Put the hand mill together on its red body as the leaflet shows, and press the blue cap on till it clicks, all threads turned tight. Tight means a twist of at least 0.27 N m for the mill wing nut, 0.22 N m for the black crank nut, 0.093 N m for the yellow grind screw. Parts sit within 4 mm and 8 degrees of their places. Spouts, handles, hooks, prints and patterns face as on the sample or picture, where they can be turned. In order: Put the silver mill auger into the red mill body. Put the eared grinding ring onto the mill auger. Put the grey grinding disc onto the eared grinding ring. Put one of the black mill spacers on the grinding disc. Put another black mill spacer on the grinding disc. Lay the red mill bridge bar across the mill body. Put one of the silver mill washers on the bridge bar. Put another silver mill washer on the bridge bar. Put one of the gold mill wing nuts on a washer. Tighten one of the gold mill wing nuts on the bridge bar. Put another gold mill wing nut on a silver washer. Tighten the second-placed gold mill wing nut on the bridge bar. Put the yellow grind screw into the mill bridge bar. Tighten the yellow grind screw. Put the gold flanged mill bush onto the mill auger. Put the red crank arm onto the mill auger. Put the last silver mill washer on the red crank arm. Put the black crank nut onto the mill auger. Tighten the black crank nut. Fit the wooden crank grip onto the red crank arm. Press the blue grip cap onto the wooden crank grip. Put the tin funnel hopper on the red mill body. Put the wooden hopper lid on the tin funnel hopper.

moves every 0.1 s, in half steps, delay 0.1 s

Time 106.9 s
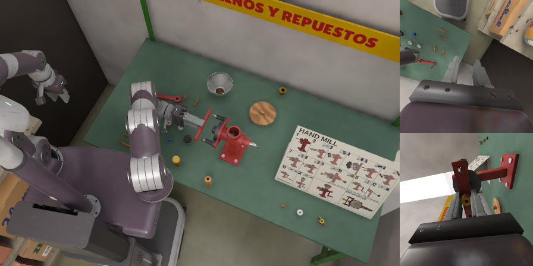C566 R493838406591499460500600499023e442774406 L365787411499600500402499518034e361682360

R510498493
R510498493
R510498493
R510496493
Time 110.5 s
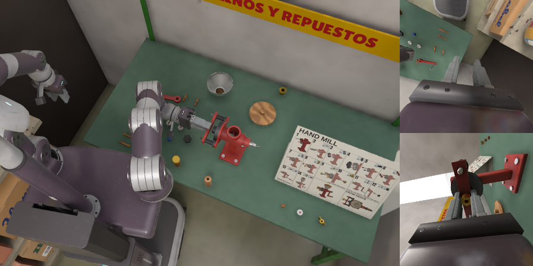C566 R500838403591499459500600499023e448774407 L364787411499600500402499518034e361682360

hold
hold
hold
R501498497500500500519 L513522500500486500507
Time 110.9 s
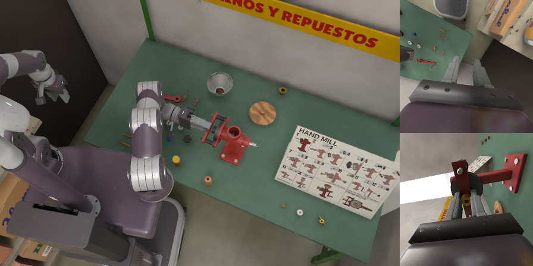C566 R500839403591499459500600499023e448774407 L365787411499600500402499518034e361682360

L522540504498474501500
L518532503498480501500
Re497498511 Le504502511
R499498498 L501500497
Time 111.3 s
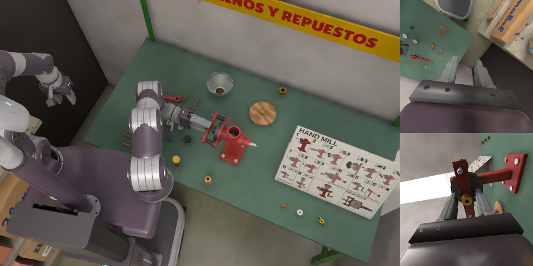C566 R500838404591499459500600499042e448774407 L368792412499600499400499506041e363683366

Re498498513 L501498496e501498502
hold
R490500501 L511518501498492501500
R470498511 L531558507494478500500
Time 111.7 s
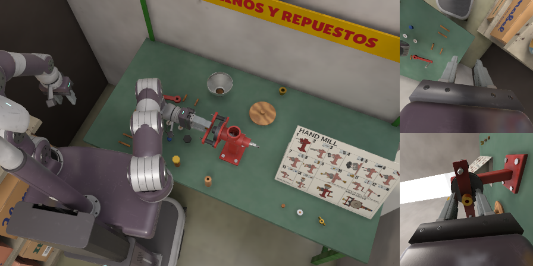C566 R499838403591499459500600499042e447773409 L368793412499600499400499505041e363683367

R458500519501496504500 L550592512490468503500
R460502525504490513500 L555606514491464505500
R469502529510484526500 L556608512493464504500
R481498533514476538500 L554610511497464503500
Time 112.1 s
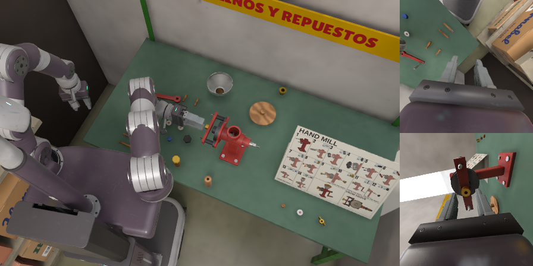C566 R492839408593506464494600501042e441772409 L378812415497600491402495483041e370691384

R490494535513470542500 L552610511501466502500
R498488534510464539500e496400501 L550610512504472501500e531552545
R499482532509460537500e503402497 L548610512508484500500e552594551
R500476525509458535500 L546614513511498496500
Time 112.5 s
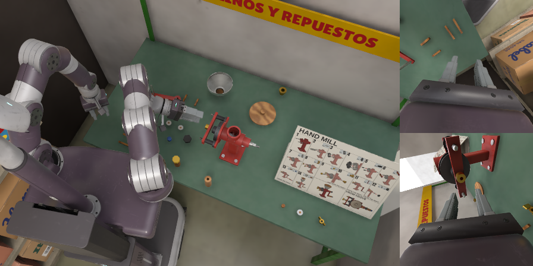C566 R490838416593535487465594504042e438753409 L388835417497600491408493462041e381709401

R496470522511460536500 L542612512511506495500
R494466514516464539500 L533606511511508495500
R492460509519470542500 L523588507511506496500
R490458503523476545500 L514566504508504498500
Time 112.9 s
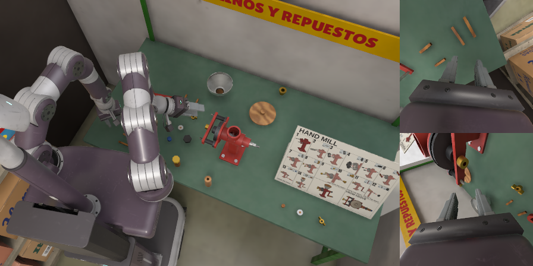C566 R489832420579559517440580500042e442731405 L396858420499600497407497464041e391730409

R487456500524484549500 L506542500
R484454495525492553500 L502518499
R481452491526498555500
R479450488524504557500
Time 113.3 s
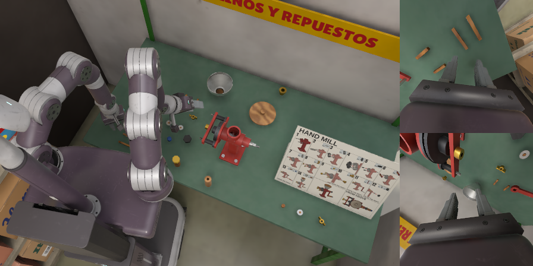C566 R486823420551578536415553506042e454711394 L397866420499600499406499465041e393739411

R478446482518508557500 L499498498502500499500
R476444476508510554500
R477448474499510542500
R483454472489506526500
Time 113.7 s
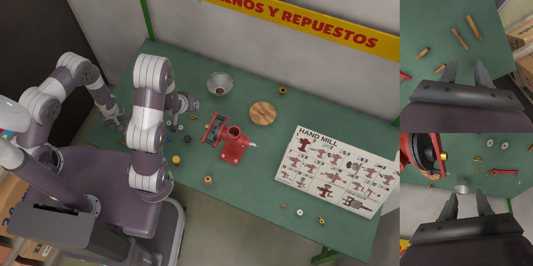C566 R480812415521588543402516515042e463695376 L397866420500600499406499465041e393739411

R486460475486502515500
R487460477483500512500
R481464479483500512500
R485468478483500507500
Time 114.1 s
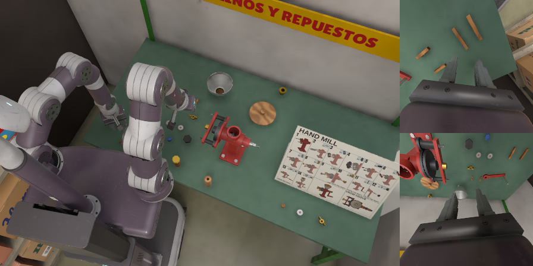C566 R477804409510594532401505516042e463687364 L397866420500600500406499465041e393739411

R491472478484500503500
R492472480484500503500
R489472478485500505500
R485470473483500505500
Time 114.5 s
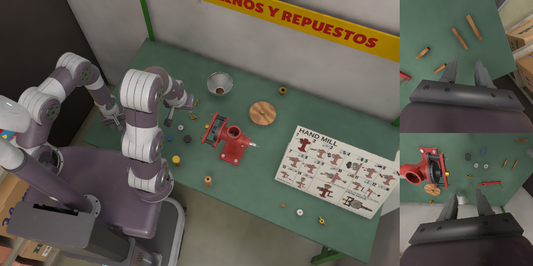C566 R475798404507597521401503516042e461683357 L397866420499600500406499465041e393739411

R481460458471502509500
R478450444466504511500
R481454447475504508500
R487470460489502504500
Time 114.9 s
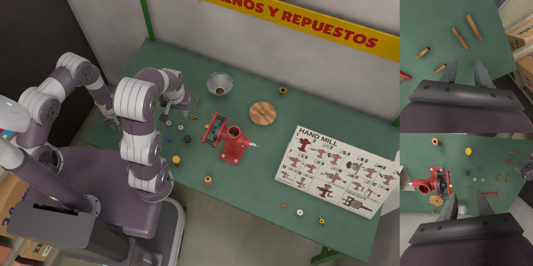C566 R471789395501600502402501518042e458681350 L397866420499600500406499465041e393739411

R493486479
R498494492
hold
hold
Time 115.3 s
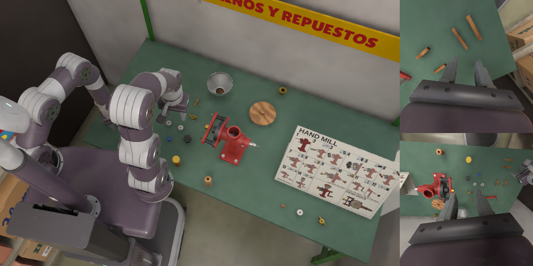C566 R470787391500600499402500518042e457680345 L397866420499600500406499465041e393739411

hold
hold
L499498496
hold
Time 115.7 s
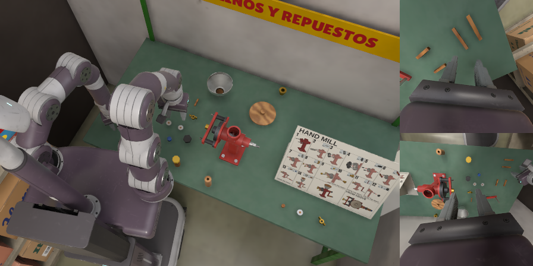C566 R470787391500600499402500518042e457680345 L397866420500600500406499465041e393739411

R497498499
L499498498
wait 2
L499498498 B501497500
B503488500
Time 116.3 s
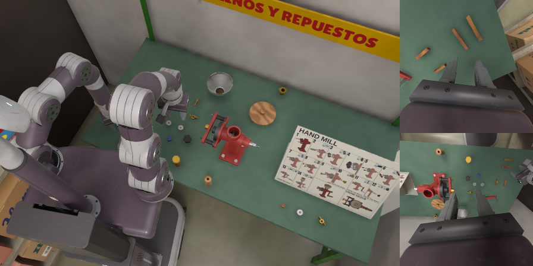C566 R470787391500600499402500518042e457680345 L397866420500600500406499465041e393739411

B505475500
B508462500
B510452500
B512444500
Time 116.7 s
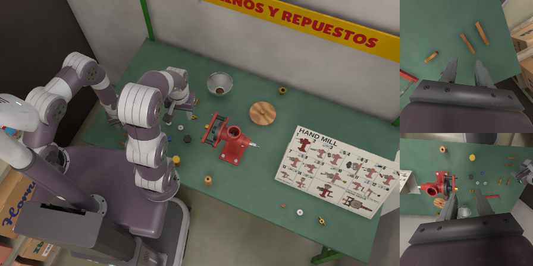C566 R478786392501600499402501518042e466680345 L406866420500600500406500465041e403739411

B513439500
B514436500
B514436500
B514439500
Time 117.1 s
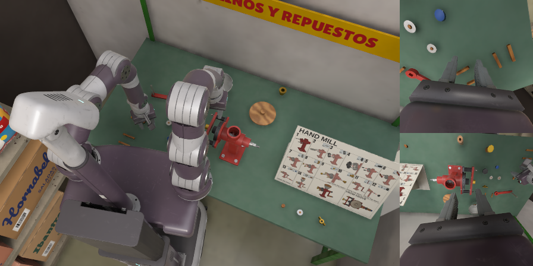C566 R505787393500600499402500518042e492680346 L432866421500600500406499465041e428739412

B512445500
B510453500
B508463500
B506474500
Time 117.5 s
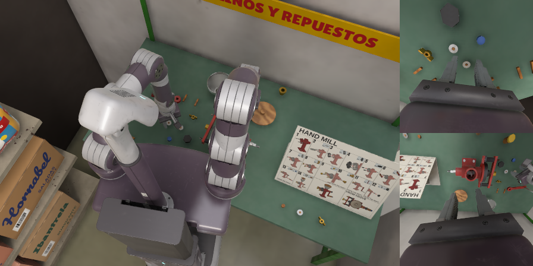C566 R530787393500600499402500518042e516680346 L457866422499600500406499465041e452739413

B503487500
hold
hold
R495498497
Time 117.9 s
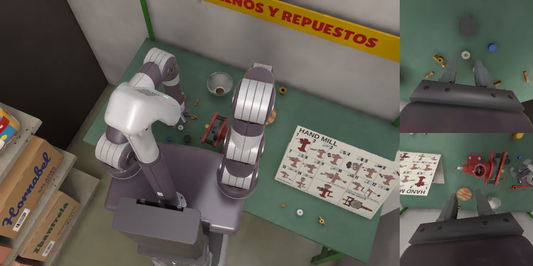C566 R537787394500600499402500518042e523680347 L464866422499600500406499465041e459739413

hold
hold
hold
hold
